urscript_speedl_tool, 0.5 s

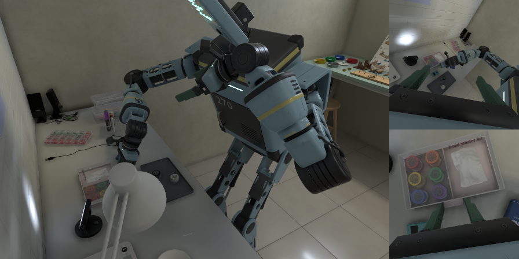R -308 732 894, -38 90 -20, -48 -1 88, 49. L -12 284 741, -70 52 48, 41 -25 88, 110. Base. Camera 763, 0 50 86, 100 -1 0

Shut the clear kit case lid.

speedl(in_tool([0.008, -0.001, -0.041, 0.00, 0.00, 0.00]), a=5) # right
rq_move(130) # right
speedl(in_tool([0.000, 0.000, 0.000, 0.00, 0.00, 0.00]), a=5) # left
rq_move(0) # left
set_base([0.000, 0.000, 0.000])
